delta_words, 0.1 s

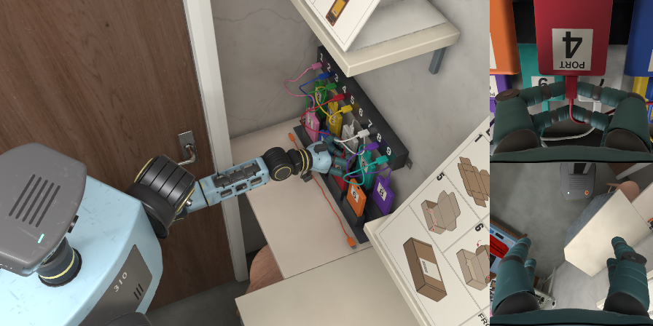R -132 675 119, 0 100 0, 49 0 87, 112, tips 19 -66 131, 19 66 131, -19 66 131, -19 -66 131. L 224 1064 818, 92 25 32, -33 1 94, 6, tips 18 11 107, 19 -11 108, -19 -5 107, -19 5 107. Base. Camera 1240, -5 80 60, 100 6 0

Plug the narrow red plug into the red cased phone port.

R right 2 away 2 tipaway 0 L left 2 up 1 near 1 tipaway 0 close 6t500503504i500502501m500498503r500502503 B500500500
